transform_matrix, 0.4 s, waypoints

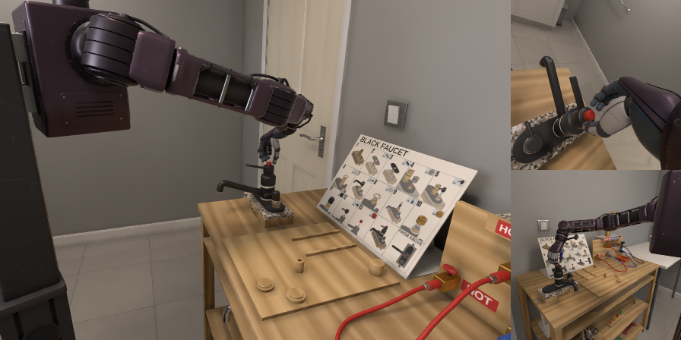R 566 -36 191, 1 0 -100, -15 99 -1, 28, tips 12 19 105, 18 59 105, 4 60 105, -11 60 103, -23 61 92. Base. Camera -127 -720 474, 64 70 -31, 74 -67 3
matrix: -0.989 -0.148 0.012 0.566 -0.148 0.989 -0.003 -0.036 -0.011 -0.005 -1.000 0.191; gripper: 0.028; thumb: 0.012 0.019 0.105; index: 0.018 0.059 0.105; middle: 0.004 0.060 0.105; ring: -0.011 0.060 0.103; little: -0.023 0.061 0.092
base: 0.000 0.000 0.000

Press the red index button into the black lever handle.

matrix: -0.989 -0.147 0.011 0.544 -0.147 0.989 -0.003 -0.045 -0.011 -0.005 -1.000 0.233; gripper: 0.055; thumb: 0.012 0.003 0.105; index: 0.018 0.075 0.105; middle: 0.004 0.076 0.106; ring: -0.011 0.073 0.103; little: -0.023 0.077 0.091
